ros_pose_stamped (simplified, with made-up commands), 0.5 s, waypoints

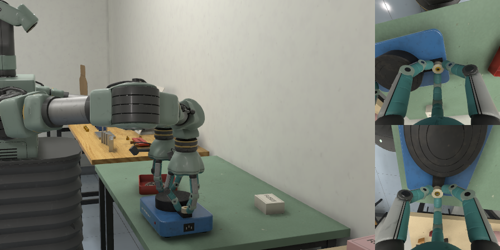R 471 -265 79, 0 0 -100, 94 -34 0, 21, tips 0 -19 147, 17 8 147, -15 10 148. L 460 -83 78, 0 0 -100, -36 93 0, 21, tips 0 19 147, 15 -9 147, -17 -10 147. Base. Camera 114 -1424 489, 29 94 -16, 96 -30 0
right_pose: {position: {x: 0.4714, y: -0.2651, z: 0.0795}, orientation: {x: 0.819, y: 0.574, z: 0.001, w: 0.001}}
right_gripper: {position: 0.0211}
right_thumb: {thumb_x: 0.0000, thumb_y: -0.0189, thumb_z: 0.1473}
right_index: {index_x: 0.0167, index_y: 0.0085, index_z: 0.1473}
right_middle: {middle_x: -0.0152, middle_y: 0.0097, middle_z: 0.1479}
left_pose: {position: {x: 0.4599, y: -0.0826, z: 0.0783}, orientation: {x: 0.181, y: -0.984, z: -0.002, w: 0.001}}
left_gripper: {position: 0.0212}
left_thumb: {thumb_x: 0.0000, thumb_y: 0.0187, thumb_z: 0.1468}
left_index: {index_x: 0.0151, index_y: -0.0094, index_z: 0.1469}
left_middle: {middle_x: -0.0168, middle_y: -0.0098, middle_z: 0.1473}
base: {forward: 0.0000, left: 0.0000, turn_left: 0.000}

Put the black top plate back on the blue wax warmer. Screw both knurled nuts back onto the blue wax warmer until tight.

right_pose: {position: {x: 0.4718, y: -0.2649, z: 0.0780}, orientation: {x: 1.000, y: 0.006, z: 0.000, w: 0.001}}
right_gripper: {position: 0.0041}
right_thumb: {thumb_x: 0.0000, thumb_y: -0.0094, thumb_z: 0.1430}
right_index: {index_x: 0.0050, index_y: 0.0039, index_z: 0.1411}
right_middle: {middle_x: -0.0036, middle_y: 0.0015, middle_z: 0.1406}
left_pose: {position: {x: 0.4601, y: -0.0829, z: 0.0779}, orientation: {x: -0.410, y: -0.912, z: -0.003, w: 0.000}}
left_gripper: {position: 0.0043}
left_thumb: {thumb_x: 0.0000, thumb_y: 0.0143, thumb_z: 0.1448}
left_index: {index_x: 0.0098, index_y: -0.0045, index_z: 0.1439}
left_middle: {middle_x: -0.0101, middle_y: -0.0055, middle_z: 0.1438}
